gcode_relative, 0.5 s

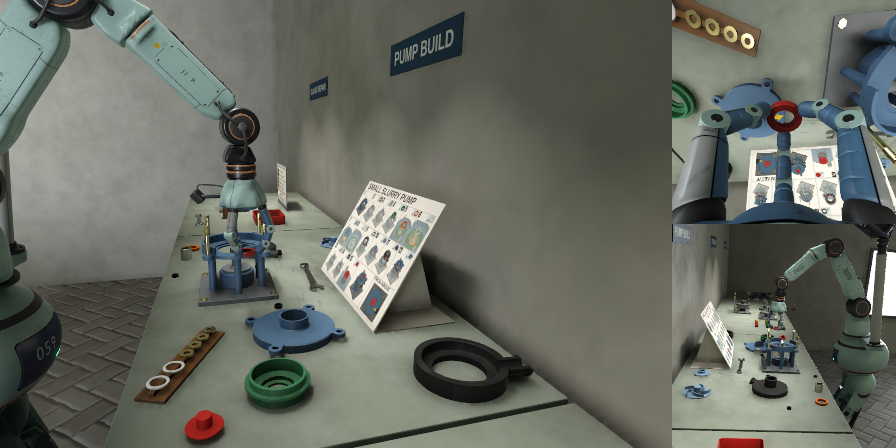R 459 81 1013, 2 0 -100, 47 88 1, 37, tips 0 -26 146, 23 13 146, -23 13 146. Base. Camera 496 -796 1258, 17 96 -22, 98 -17 1

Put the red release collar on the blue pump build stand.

G91 G1 X-19.8 Y114.4 Z35.9 A-0.1 B0.3 C2.4 S21.7
M100 (middle) 0.9 1.3 0.6
